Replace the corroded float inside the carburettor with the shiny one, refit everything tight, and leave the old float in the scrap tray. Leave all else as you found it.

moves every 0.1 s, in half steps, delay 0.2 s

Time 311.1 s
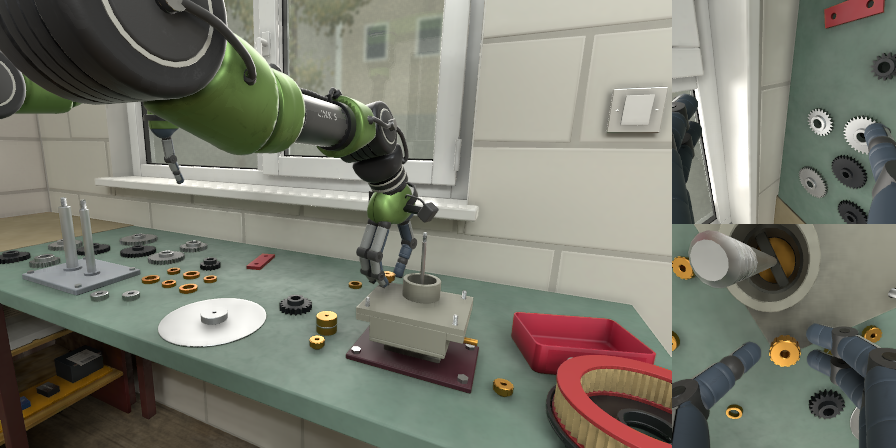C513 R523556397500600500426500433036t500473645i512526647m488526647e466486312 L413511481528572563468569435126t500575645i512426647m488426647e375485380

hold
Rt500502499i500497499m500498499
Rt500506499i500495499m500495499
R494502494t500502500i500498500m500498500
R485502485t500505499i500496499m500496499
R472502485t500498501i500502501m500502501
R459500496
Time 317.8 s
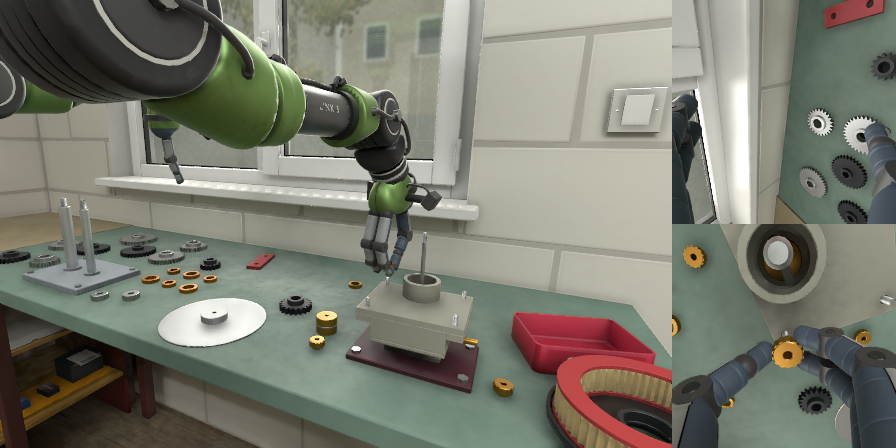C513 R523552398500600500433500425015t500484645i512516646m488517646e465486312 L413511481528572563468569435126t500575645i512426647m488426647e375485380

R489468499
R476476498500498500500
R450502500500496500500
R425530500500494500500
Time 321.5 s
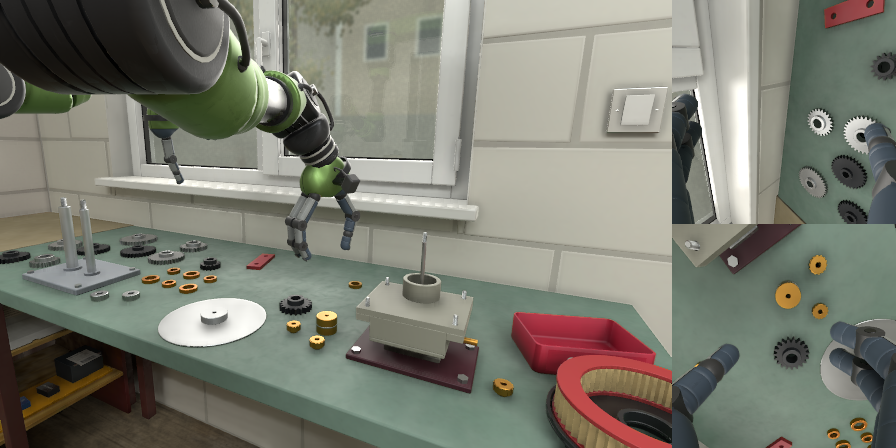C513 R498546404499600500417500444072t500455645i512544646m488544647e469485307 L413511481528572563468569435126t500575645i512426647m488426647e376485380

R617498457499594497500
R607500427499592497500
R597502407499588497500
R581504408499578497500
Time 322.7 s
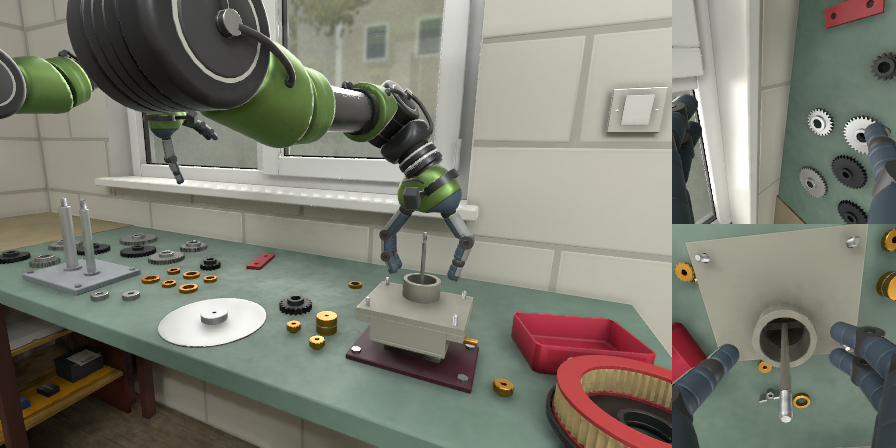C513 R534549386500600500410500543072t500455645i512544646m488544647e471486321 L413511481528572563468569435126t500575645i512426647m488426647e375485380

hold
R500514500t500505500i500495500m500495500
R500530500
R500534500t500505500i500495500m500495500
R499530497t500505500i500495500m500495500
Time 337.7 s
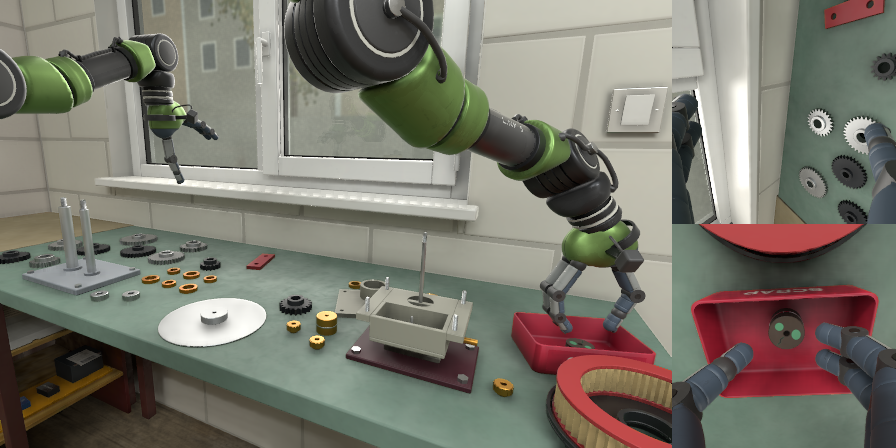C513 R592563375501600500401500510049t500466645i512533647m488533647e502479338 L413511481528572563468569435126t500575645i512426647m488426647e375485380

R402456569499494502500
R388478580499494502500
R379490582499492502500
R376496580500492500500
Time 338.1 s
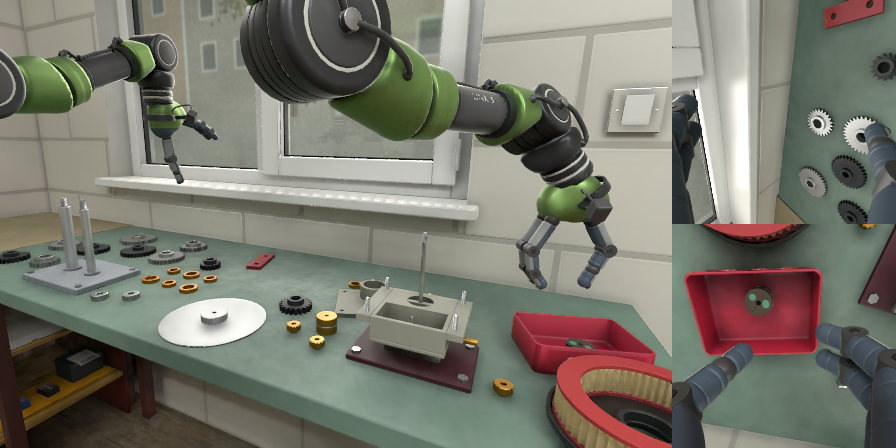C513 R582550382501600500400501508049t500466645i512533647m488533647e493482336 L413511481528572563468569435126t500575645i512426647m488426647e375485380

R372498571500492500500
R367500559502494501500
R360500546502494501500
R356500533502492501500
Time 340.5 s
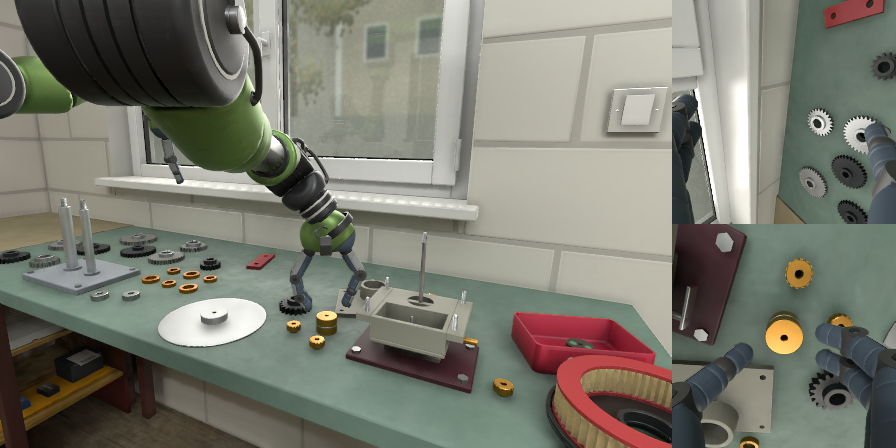C513 R497569398500600500400500493049t500466645i512533647m488533647e471486315 L413511481528572563468569435126t500575645i512426647m488426647e375485380

R499528497
hold
hold
hold
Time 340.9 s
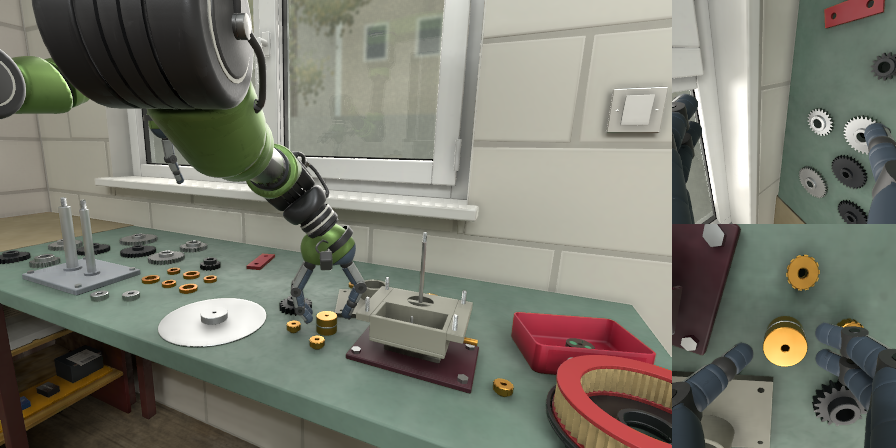C513 R497575398500600500400500493049t500466645i512533647m488533647e471486317 L413511481528572563468569435126t500575645i512426647m488426647e375485380

hold
R501500498t500505500i500495500m500495500
R500502500
Ri500495500m500495500
Rt500505500i500495500m500495500
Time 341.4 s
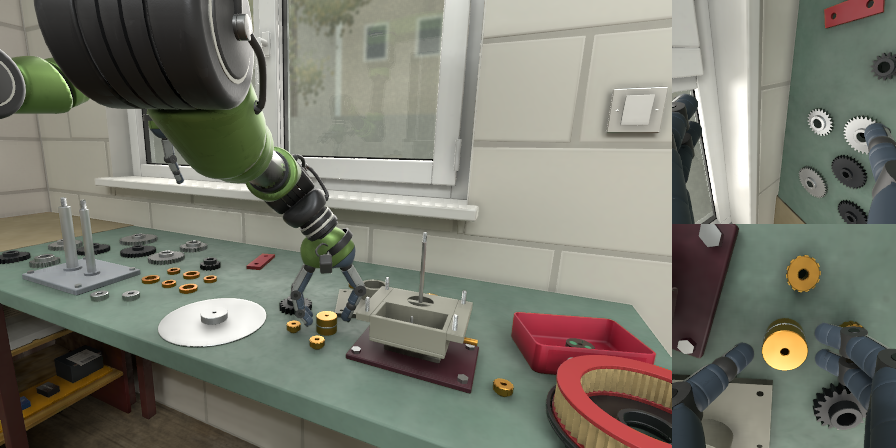C513 R497575398500600500400500493046t500468645i512531647m488531647e471486318 L413511481528572563468569435126t500575645i512426647m488426647e375485380

Rt500505500i500495500m500495500
Ri500495500m500495500
Rt500505500i500495500m500495500
Rt500505500i500494500m500495500
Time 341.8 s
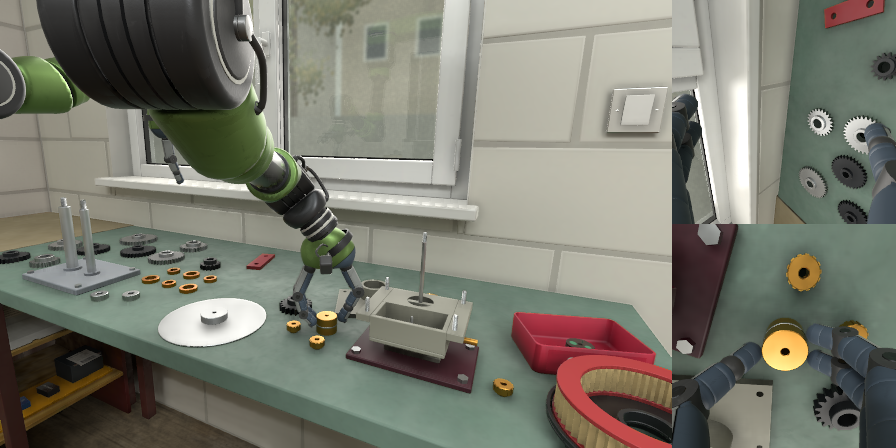C513 R497576399500600500400500493033t500475645i512525647m488525647e471486318 L413511481528572563468569435126t500575645i512426647m488426647e375485380

Rt500499500i500499500m500495500
Rt500502499i500497499m500498499
Rt500506498i500495498m500496499
Rt500511497i500493498m500495498
Rt500508498i500495499m500496499
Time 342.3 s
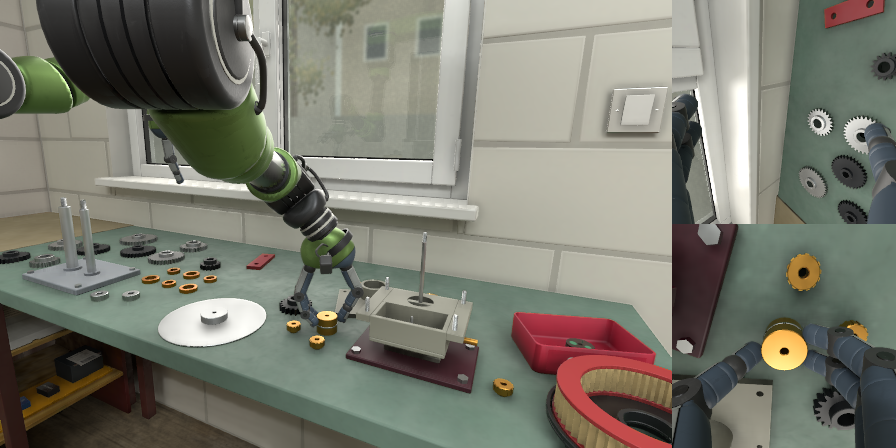C513 R497575399500600500400500493031t500474646i512523647m488522647e471486318 L413511481528572563468569435126t500575645i512426647m488426647e375485380

R499498497t500508498i500494498m500495498
R499486497i500493498
R499468497
R501436498
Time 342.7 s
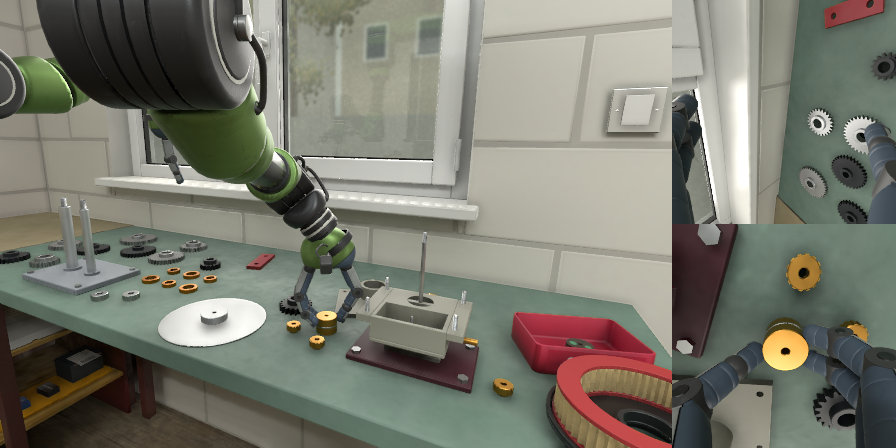C513 R497575398500600500400500493029t500476645i512523647m488522646e471486318 L413511481528572563468569435126t500575645i512426647m488426647e375485380

R502408496
R507386492500504500500
R515380485500508500500t500508498
R536394467499518502500m500494499
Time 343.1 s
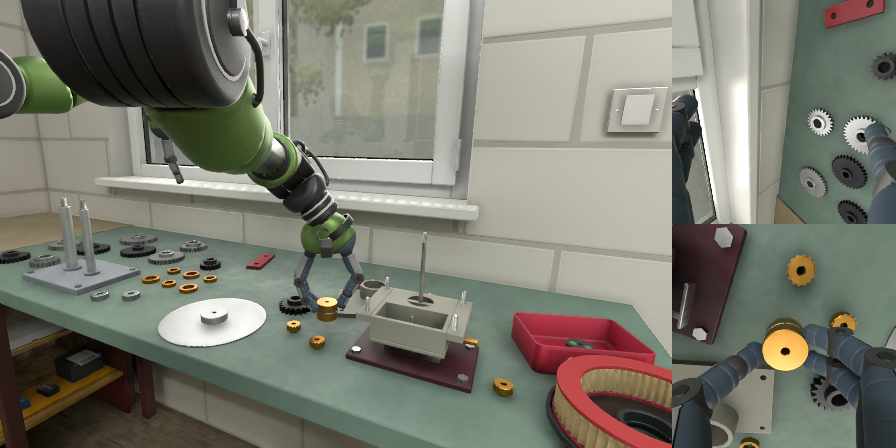C513 R498567398500600500400500493029t500476645i512523647m488522646e470486315 L413511481528572563468569435126t500575645i512426647m488426647e375485380

R560416449499530502500
R583444429499542502500i500492498
R598468417498548499500
R606488412498552499500
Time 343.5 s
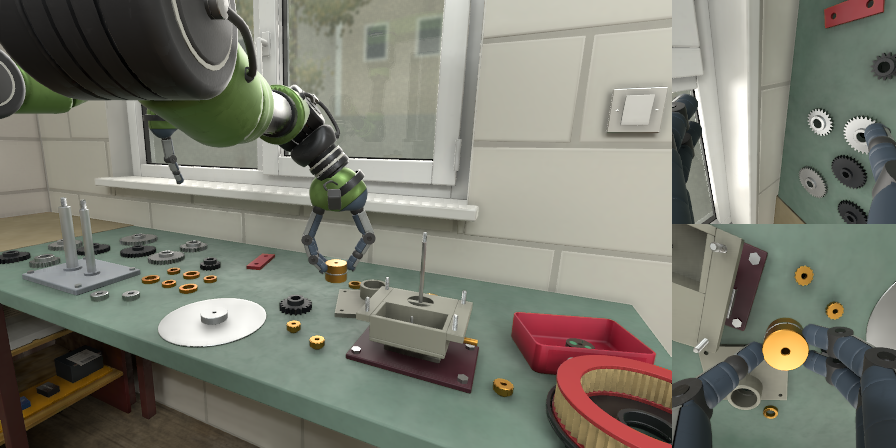C513 R503549394500600500400500501028t500477645i512523647m488522646e469485310 L413511481528572563468569435126t500575645i512426647m488426647e375485380

R603502413499550497500
R586524427499544497500
R566544443499532497500
R540552465498520499500
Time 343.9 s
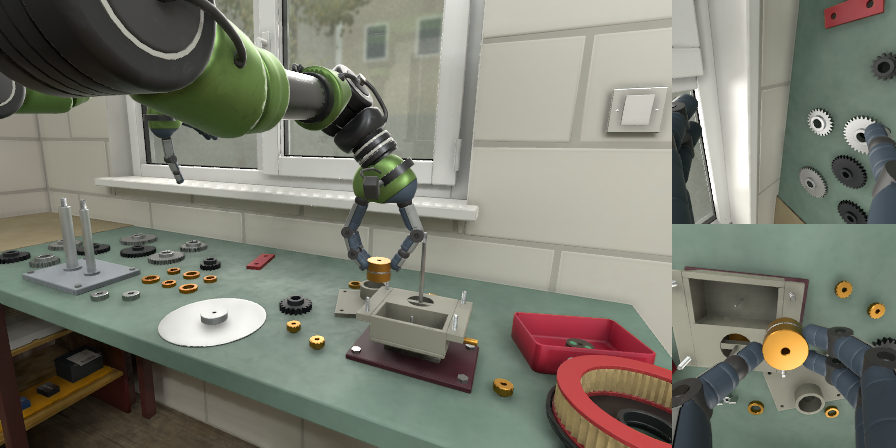C513 R521546379499600501405499532028t500477645i512523647m488522647e464485309 L413511481528572563468569435126t500575645i512426647m488426647e376485380

R521548482
R508530493
R502516496501502498500
hold
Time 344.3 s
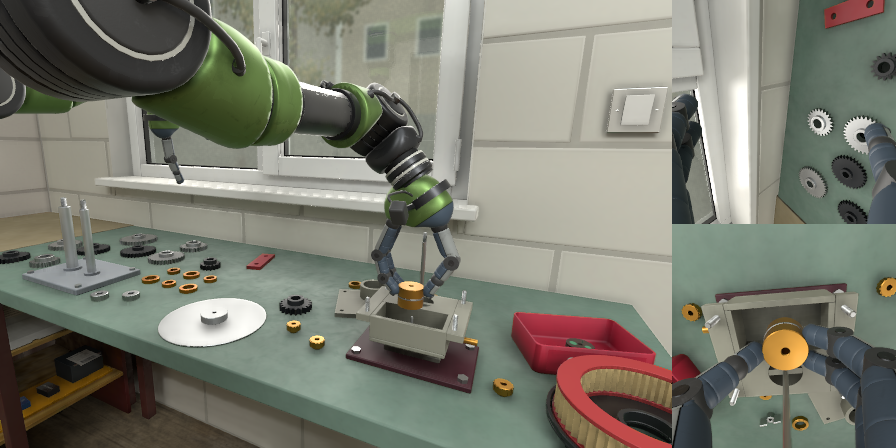C513 R528553374499600500410499543028t500477645i512523647m488522647e464485311 L413511481528572563468569435126t500575645i512426647m488426647e376485380

hold
hold
hold
R500500500
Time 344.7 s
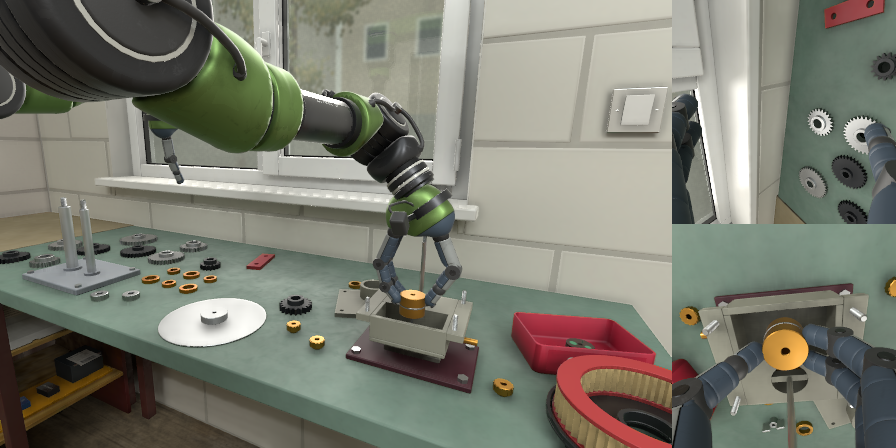C513 R528555374500600500410500544028t500477645i512523647m488522647e464485311 L413511481528572563468569435126t500575645i512426647m488426647e375485380

R502502501
R500510500
R500520500
R498530499
R498536499
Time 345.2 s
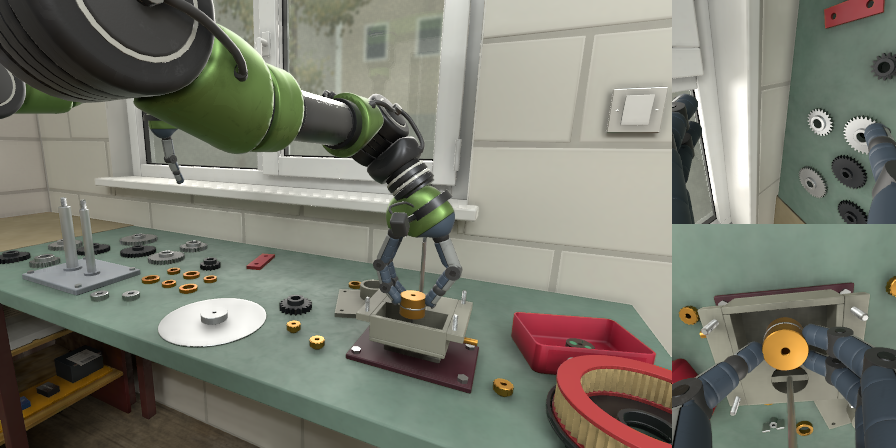C513 R529556374500600500410500544028t500477645i512523647m488522647e464485311 L413511481528572563468569435126t500575645i512426647m488426647e376485380

R499536497
R499532497
R499520497
R499510497
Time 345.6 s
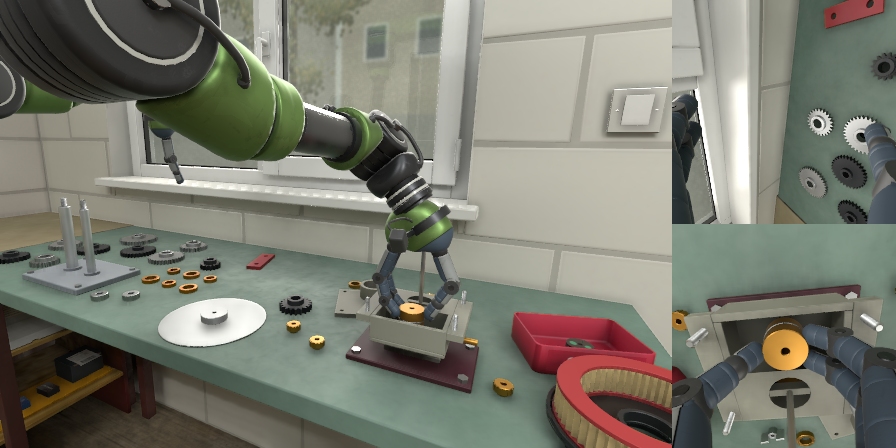C513 R529562374500600500410500543028t500477645i512523647m488522647e465486312 L413511481528572563468569435126t500575645i512426647m488426647e376485380

hold
hold
hold
R498500499t500504499i500496499m500497499
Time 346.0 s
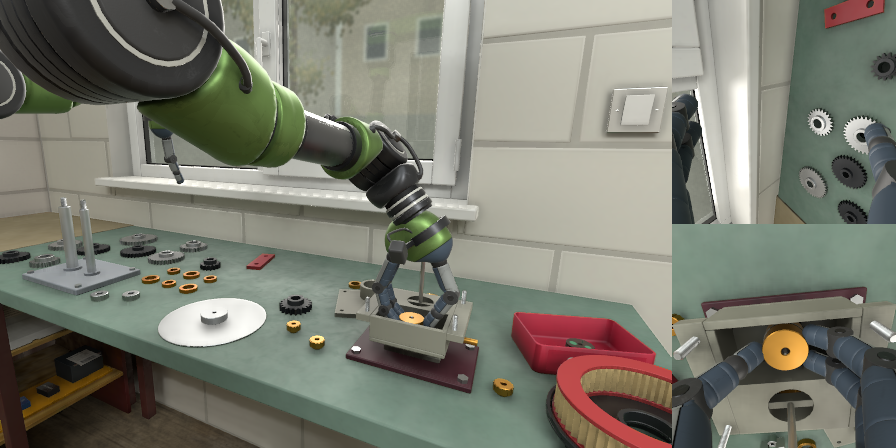C513 R529564374500600500410500544028t500477645i512523647m488522647e465486313 L413511481528572563468569435126t500575645i512426647m488426647e375485380

R498502499t500499500i500499500m500499500
Rt500498500i500502500m500502500
Rt500497500i500503500m500503500
R501498498t500497500i500504500m500505500
R501494498
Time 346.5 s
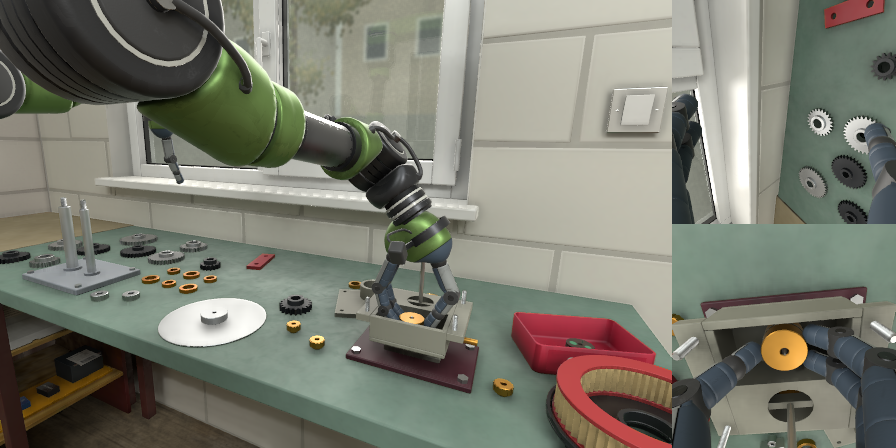C513 R528564374500600500410500544032t500474645i512524647m488522647e465486313 L413511481528572563468569435126t500575645i512426647m488426647e375485380

R501484498i500503500m500503500
R498474499
R498466499i500501500
R496464498
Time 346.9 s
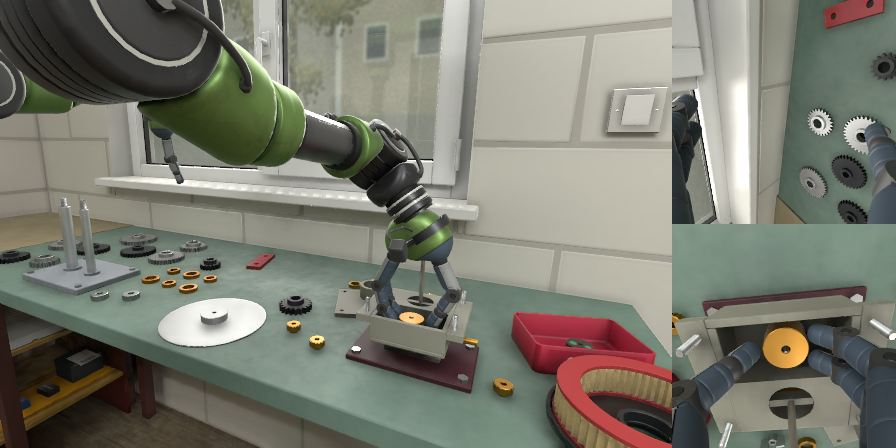C513 R529563374500600500410500544038t500472645i512527647m488527647e465486313 L413511481528572563468569435126t500575645i512426647m488426647e376485380

R499474497
R499486497
hold
hold
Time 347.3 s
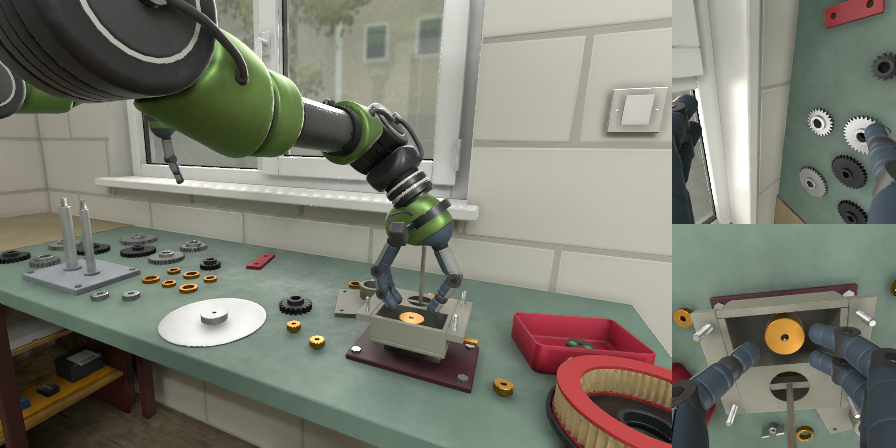C513 R529558374500600500410500543039t500472645i512528647m488527647e465485312 L413511481528572563468569435126t500575645i512426647m488426647e375485380

hold
R500486500t500492500i500508500m500508500
R500472504t500483500i500516500m500517500
R503458520500496500500
R507452541500492500500
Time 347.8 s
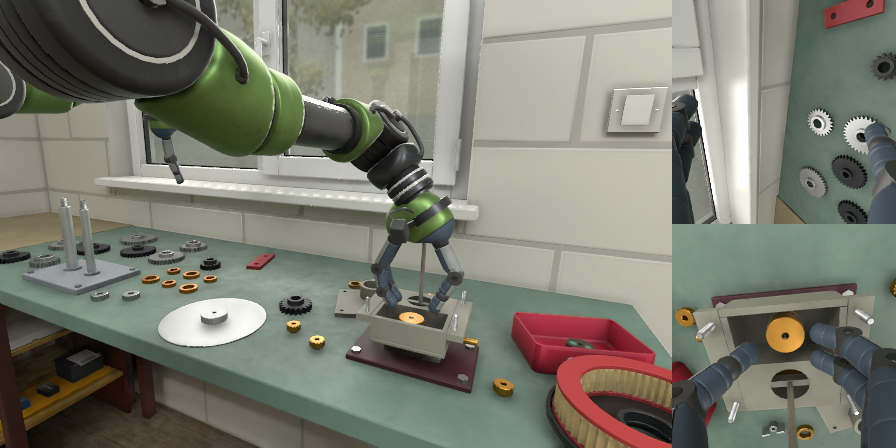C513 R529557374500600500410500544045t500468645i512531647m488530647e465485311 L413511481528572563468569435126t500575645i512426647m488426647e376485380

R516460570500488500500
R521474598500484500500
R519488618500480500500
R514496629500478500500
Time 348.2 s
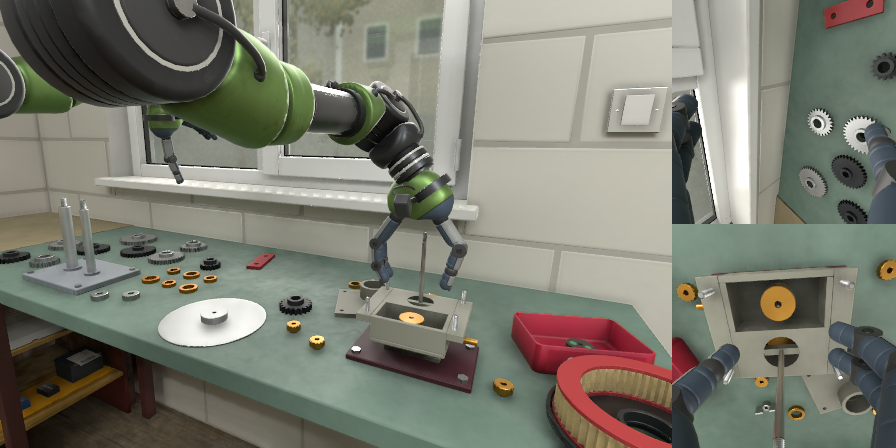C513 R531550384500600500408500538071t500455645i512543647m488544647e469486318 L413511481528572563468569435126t500575645i512426647m488426647e376485380

R500498632500476500500
R485498631500476500500
R466500628502476501500
R454506621502478501500
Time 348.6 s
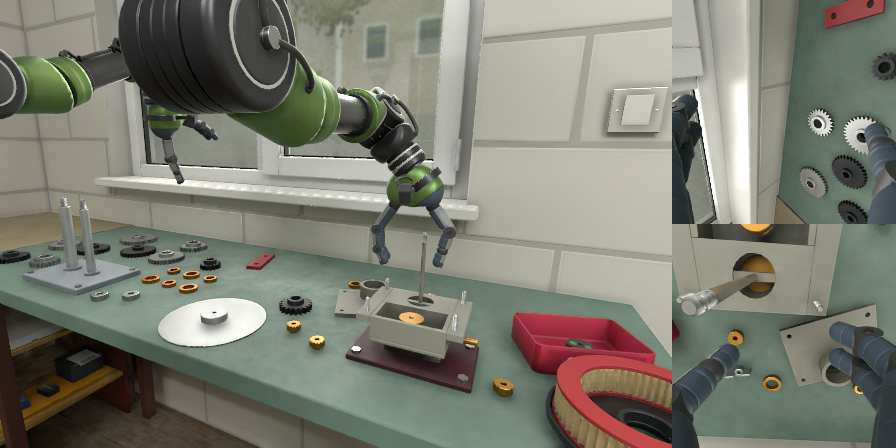C513 R532549403500600499404500527071t500455645i512543647m488544647e475486329 L413511482528572563468569435126t500575645i512426647m488426647e376485380

R452528608502480501500
R457552590502482501500
R467576564
R478590540503492499500
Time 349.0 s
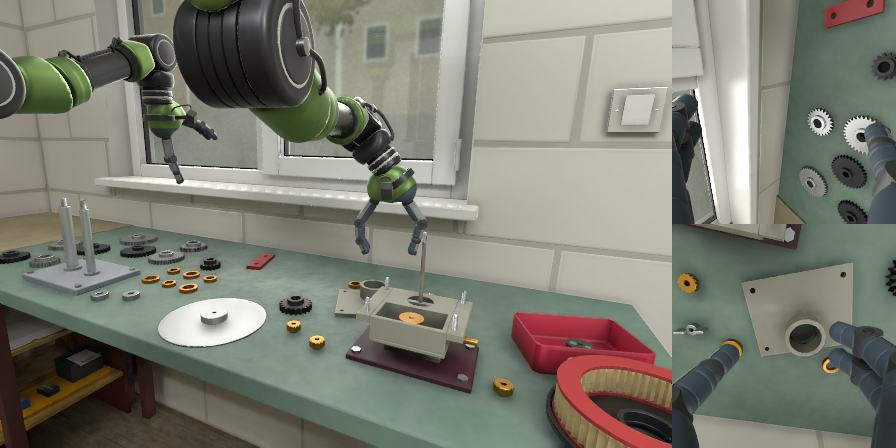C513 R524553425500600499401500514071t500455645i512543647m488544647e480482347 L413511481528572563468569435126t500575645i512426647m488426647e375485380

R488580521
R493560508
R497532501
hold
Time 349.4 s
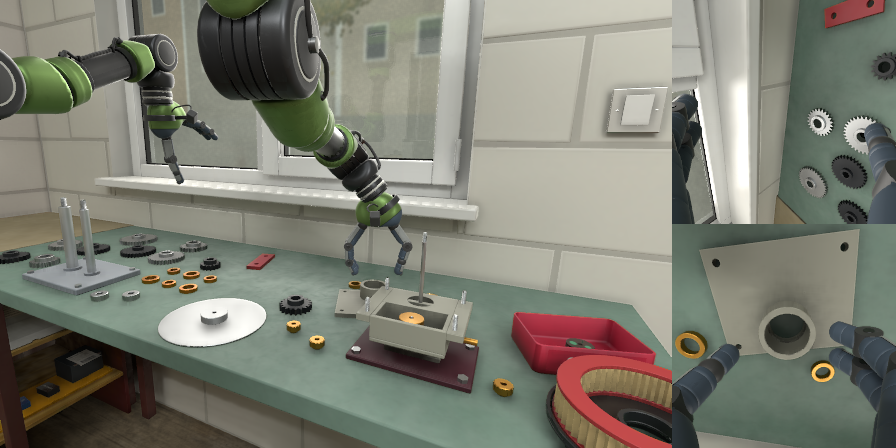C513 R522566430500600500401500510071t500455645i512543647m488544647e481480353 L413512481528572563468569435126t500575645i512426647m488426647e375485380

R499502497500500500500
hold
hold
hold
R500516500500498500500t500505500i500495500m500495500
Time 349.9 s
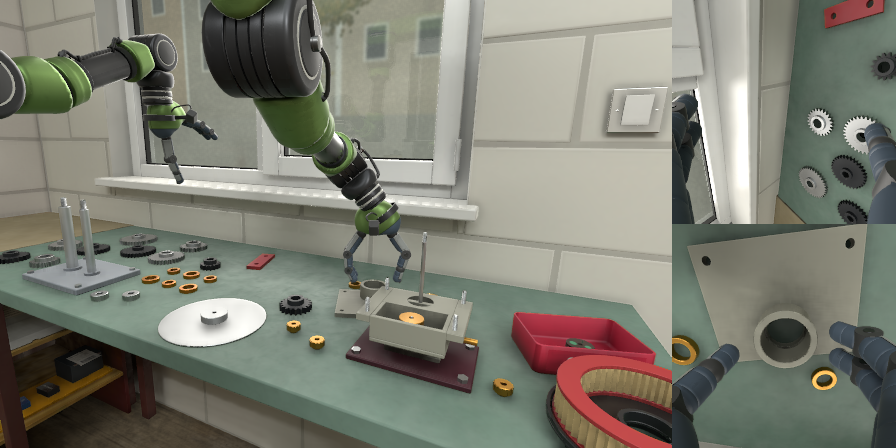C513 R521569430500600500401500510071t500455645i512543647m488544647e481479356 L413511481528572563468569435126t500575645i512426647m488426647e375485380

R500532500500496500500
R500538500t500505500m500495500
R500530500t500505500i500495500m500495500
R498518499t500505500i500495500m500495500
Rt500505500i500495500m500495500
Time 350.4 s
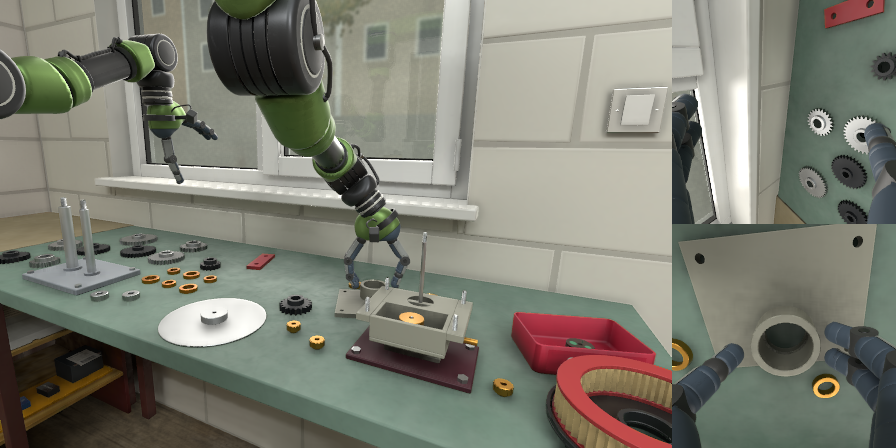C513 R521573431500600500400500509063t500459645i512539647m488540647e482478358 L413511481528572563468569435126t500575645i512426647m488426647e375485380

Rt500505500i500495500m500495500
Rt500505500i500495500m500495500
Rt500499500i500499500m500499500
Rt500512497i500491498m500491498
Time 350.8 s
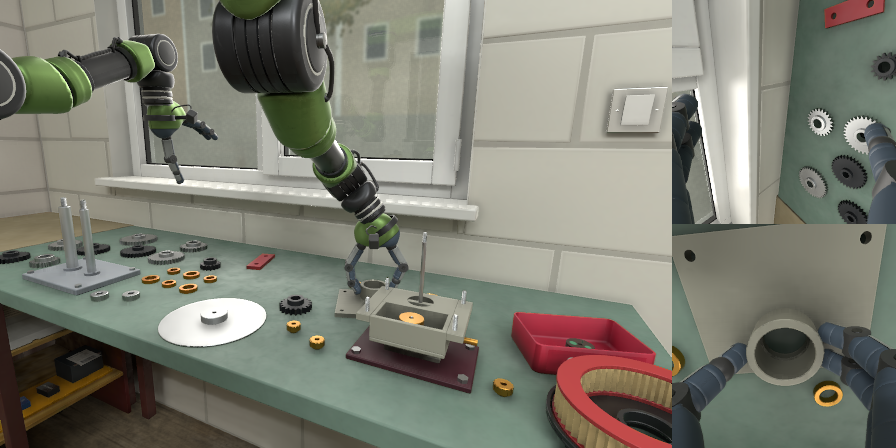C513 R521575431500600500400500509052t500465645i512534647m488534647e482477360 L413511481528572563468569435126t500575645i512426647m488426647e375485380

Rt500525492i500481495m500481495
Rt500535487i500473492m500474492
R501498498t500533488
R501496498i500473492m500473492
R501488498
R499476497
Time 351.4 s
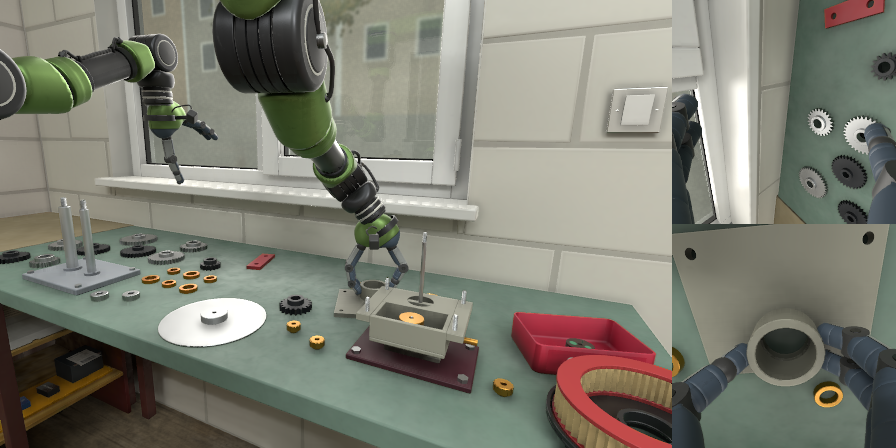C513 R521575431500600500400500509049t500467644i512533647m488533646e482477360 L413511481528572563468569435126t500575645i512426647m488426647e375485380

R498458499
R498438499
R500412500
R501384498
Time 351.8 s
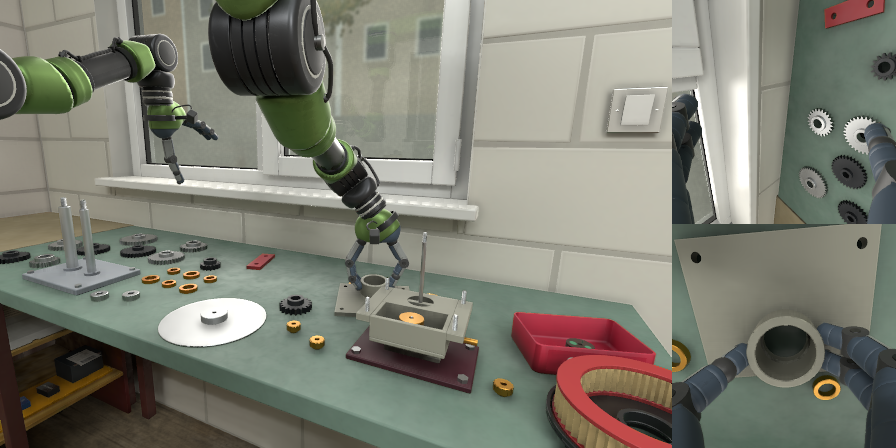C513 R521570431500600500400500509048t500467644i512533647m488533646e481479356 L413511481528572563468569435126t500575645i512426647m488426647e375485380

R499366497
R499358497
R499358493
R501358489499502502500
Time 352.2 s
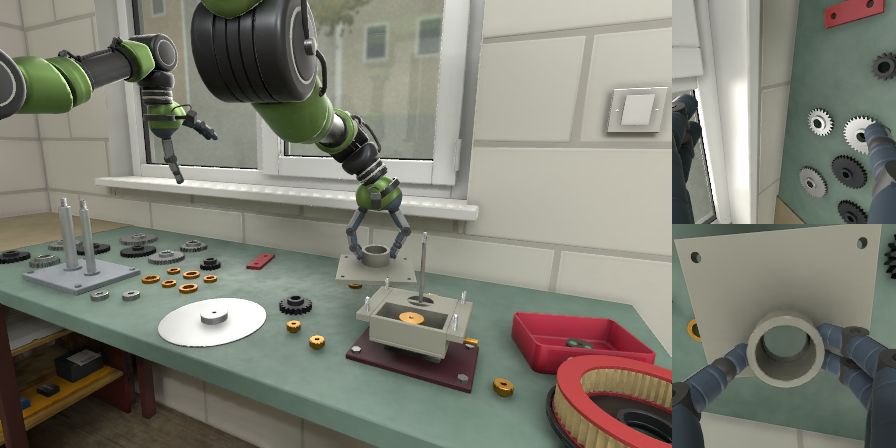C513 R521554431500600500400500509048t500467644i512533647m488533646e480481351 L413511481528572563468569435126t500575645i512426647m488426647e375485380

R506362473497506501500
R512368458497510501500
R519384433495516502500
R525406409494520503500
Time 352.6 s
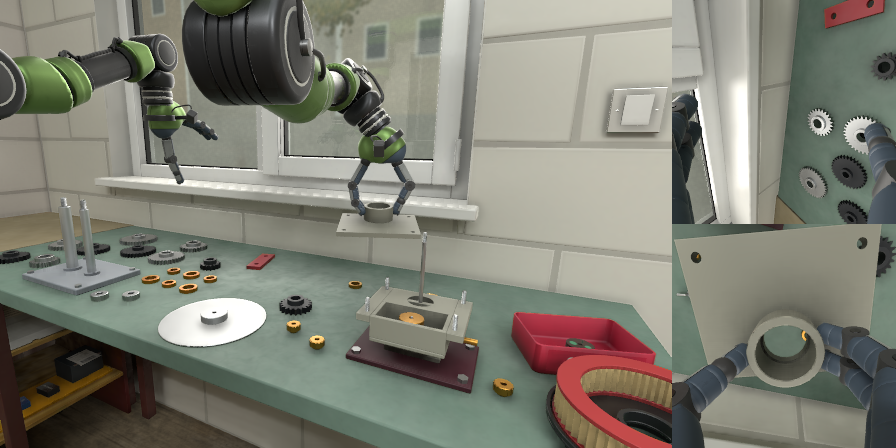C513 R522531429500600500401500510048t500467644i512533647m488533646e479482348 L413512481528572563468569435126t500575645i512426647m488426647e375485380

R531436387494526503500
R535460375494528503500
R537482367491530504500
R539494368491530504500
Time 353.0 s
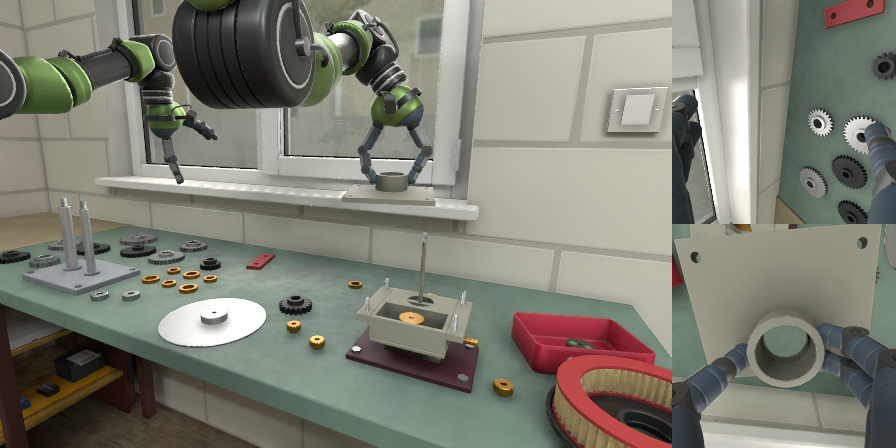C513 R527516411498600498403499524048t500467644i512533647m488533646e479484340 L413511481528572563468569435126t500575645i512426647m488426647e375485380

R534508381494528503500
R527524401494524503500
R518554430495516502500
R511582456497510501500
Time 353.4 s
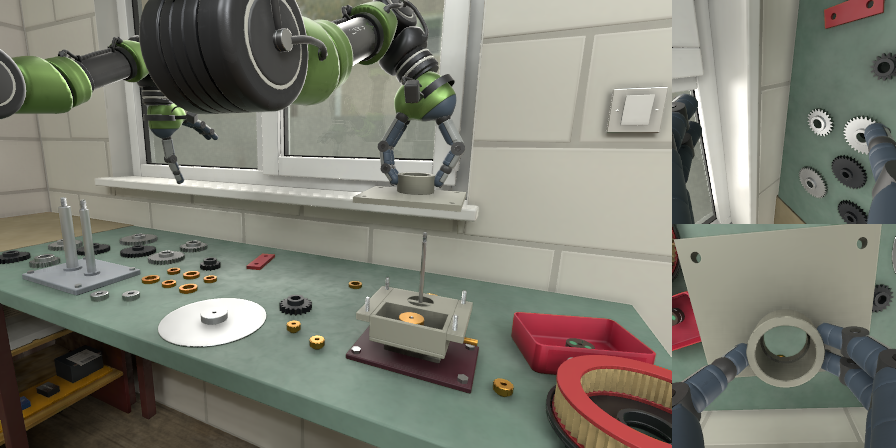C513 R533516393495600495407498538048t500467644i512533647m488533646e477485332 L413511481528572563468569435126t500575645i512426647m488426647e375485380

R504606477
R500616491
R497606496
R498584499
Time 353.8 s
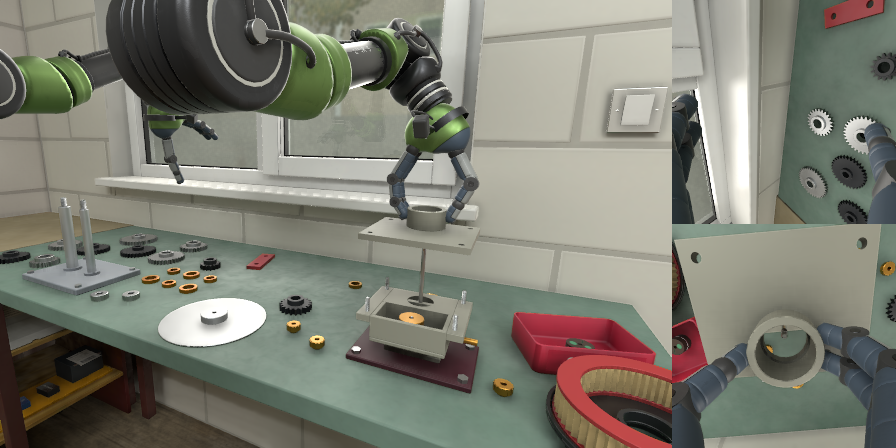C513 R535530386494600494410497543048t500467644i512533647m488533646e475486326 L413511481528572563468569435126t500575645i512426647m488426647e375485380

R498558499
R498538499
R499520497
hold
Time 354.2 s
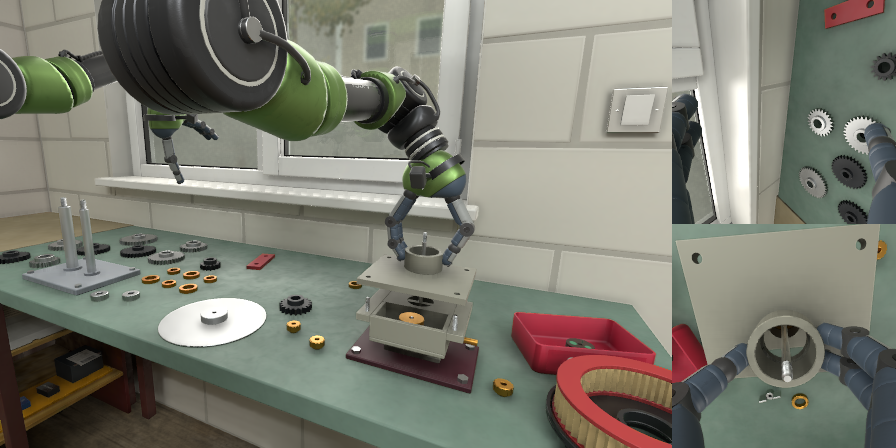C513 R535546386494600494410497543048t500467644i512533647m488533646e474486325 L413511481528572563468569435126t500575645i512426647m488426647e375485380

hold
hold
R498496499497500501500
hold
hold
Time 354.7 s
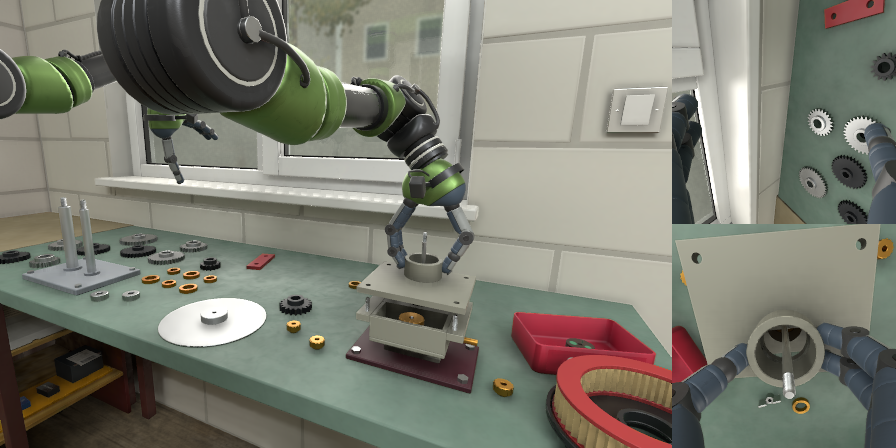C513 R535547386495600494410498543048t500467644i512533647m488533646e474486325 L413511481528572563468569435126t500575645i512426647m488426647e375485380

hold
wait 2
R498496499497500501500
R498498499495498502500
R498502499493498501500
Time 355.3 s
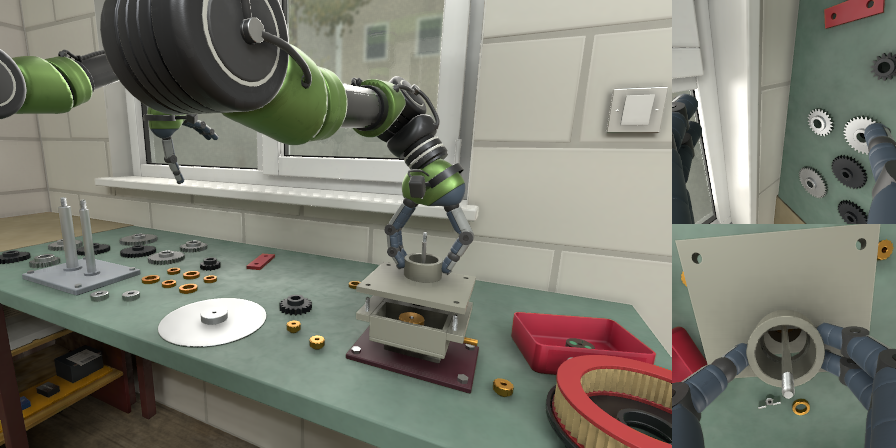C513 R535547386494600493410498543048t500467644i512533647m488533646e474486325 L413511481528572563468569435126t500575645i512426647m488426647e375485380

R498510499
R498520499
R498526499
R498528499
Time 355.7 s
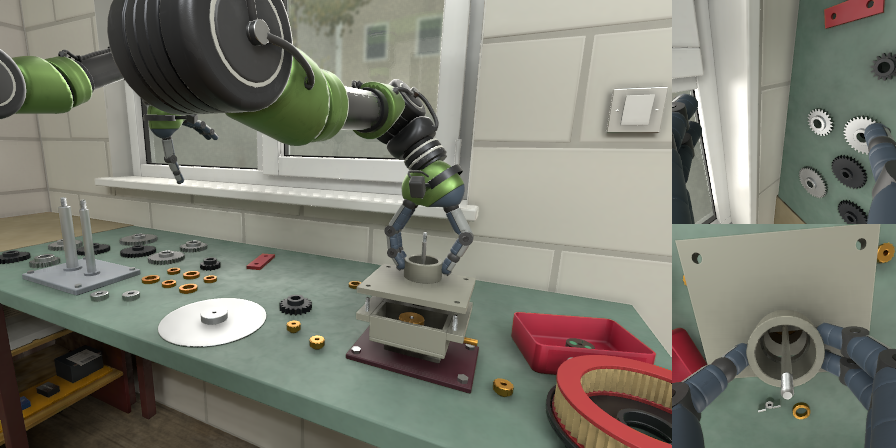C513 R535548386494599491409499543048t500467644i512533647m488533646e475486327 L413511481528572563468569435126t500575645i512426647m488426647e375485380

R498528499
R498524499
R498516499
hold
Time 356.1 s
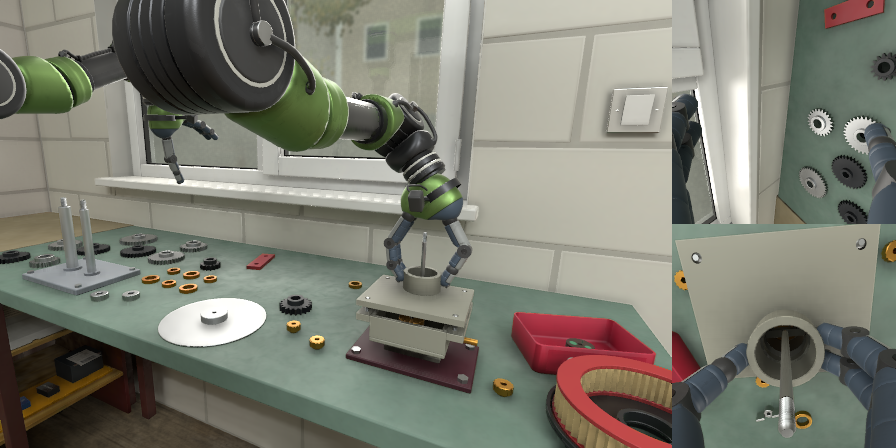C513 R535553386494599490409499542048t500467644i512533647m488533646e475486327 L413511481528572563468569435126t500575645i512426647m488426647e375485380

hold
hold
R499502497t500525493i500479494m500480495
Rt500509499i500493499m500493499
Rt500499500i500501500m500501500
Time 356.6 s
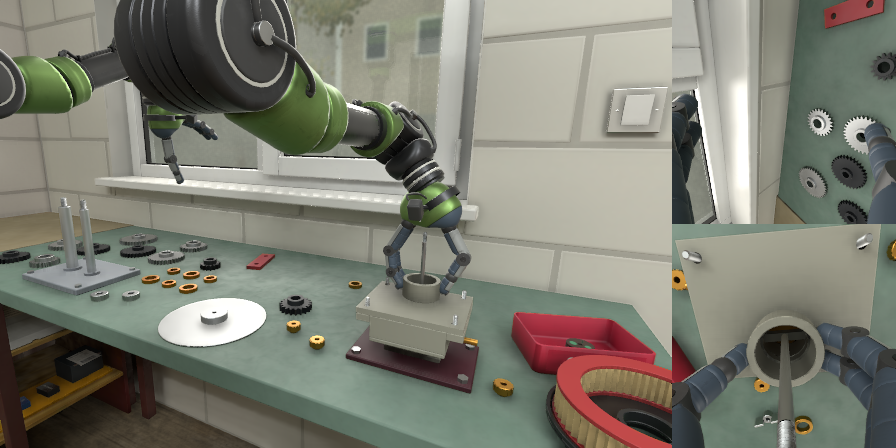C513 R535555386494599490409499542050t500466645i512534647m488533646e475486328 L413511481528572563468569435126t500575645i512426647m488426647e375485380

Rt500498500i500502500m500502500
R498500499t500497500i500503500m500503500
R498496499
R499484497t500498500i500502500m500502500
R499468497
R496450495500496500500
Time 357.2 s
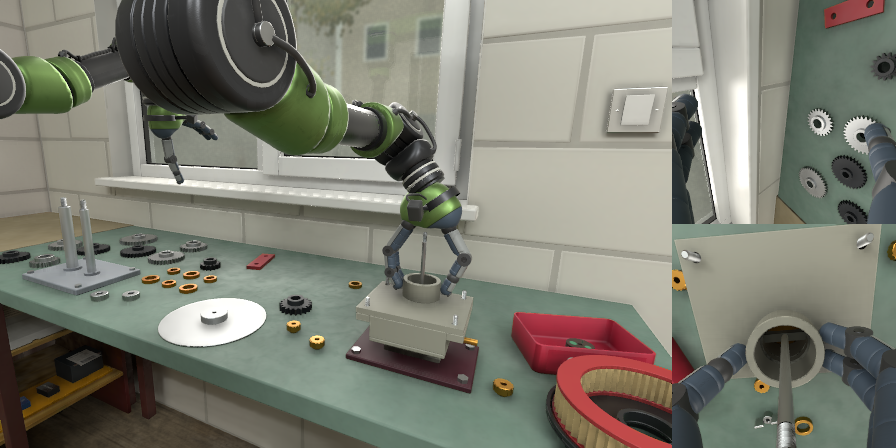C513 R535556386494599490409499542055t500464645i512536647m488536646e475486328 L413512481528572563468569435126t500575645i512426647m488426647e375485380

R488440493500492500500
R464450482503478499500t500499501
R438468472503462499500m500501501
R407488458505440498500t500499501
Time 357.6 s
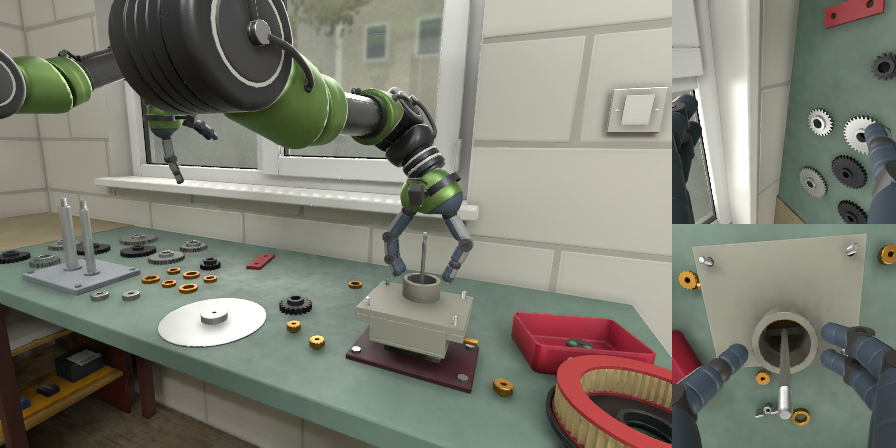C513 R534549386494599490409499541057t500463645i512537647m488537646e474486326 L413511481528572563468569435126t500575645i512426647m488426647e375485380

R386500453505426498500
R374506460507416499500
R373508478509410500500
R379510508509408500500
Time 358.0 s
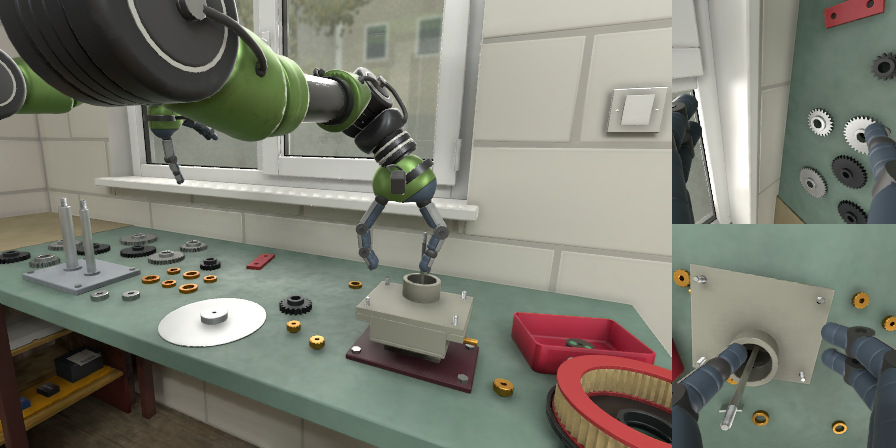C513 R521545381498600491401499513059t500461646i512537647m488538647e466485311 L413511481528572563468569435126t500575645i512426647m488426647e375485380

R385514539510406503500
R396520568509410505500
R405530585509416505500
R421556584507428504500
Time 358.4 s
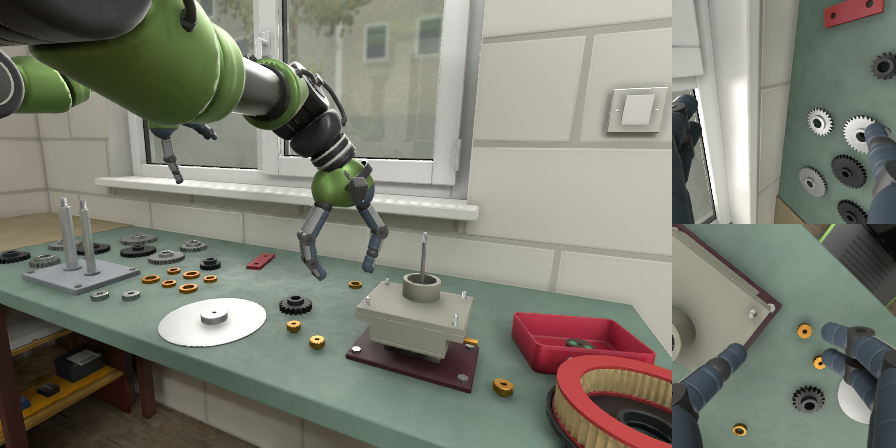C513 R501547380502600495407500462059t500461646i512537647m488538647e465482293 L413511481528572563468569435126t500575645i512426647m488426647e376485380

R437584573504442505500
R455606553503458504500
R470612534503474504500
R486594517
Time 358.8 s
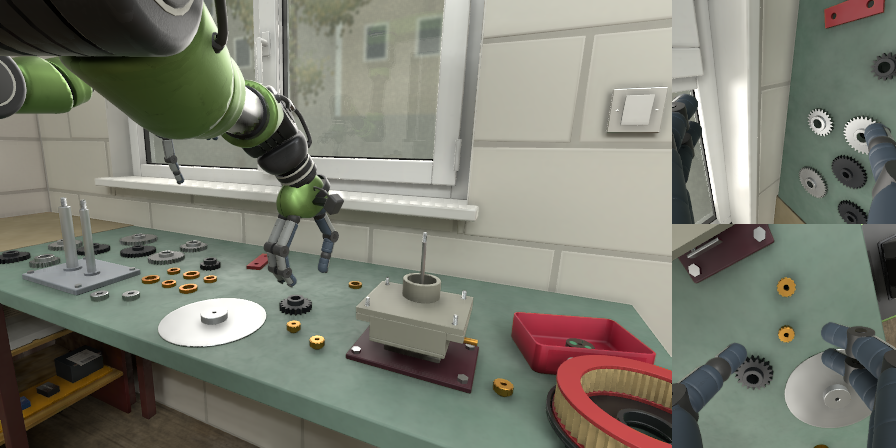C513 R487555393502600499432500426059t500461646i512537647m488538647e470483296 L413512481528572563468569435126t500575645i512426647m488426647e376485380

R493568508504494502500
R497538501
hold
hold
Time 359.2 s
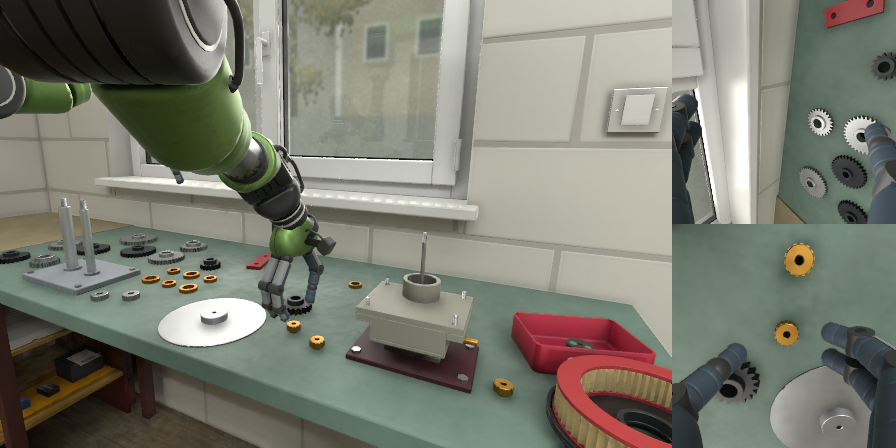C513 R483572398500600500441500419059t500461646i512537647m488538647e471484303 L413511481528572563468569435126t500575645i512426647m488426647e376485380

hold
hold
R498504499t500505500i500495500m500495500
R498508499
R498516499t500505500i500495500m500495500
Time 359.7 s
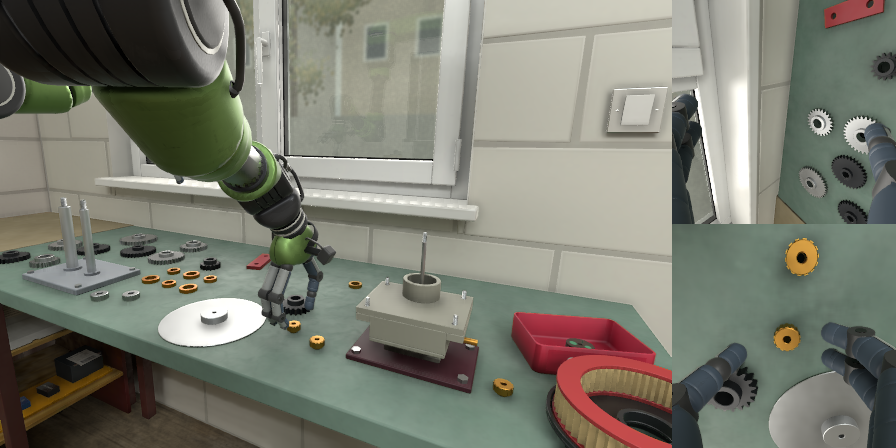C513 R483573398500600500442500419059t500461646i512537647m488538647e471485304 L413511481528572563468569435126t500575645i512426647m488426647e376485380

R499520497t500505500i500495500m500495500
R499522497t500505500i500495500m500494500
R499520497t500505500i500495500m500494500
R499516497t500506500i500495500m500494500
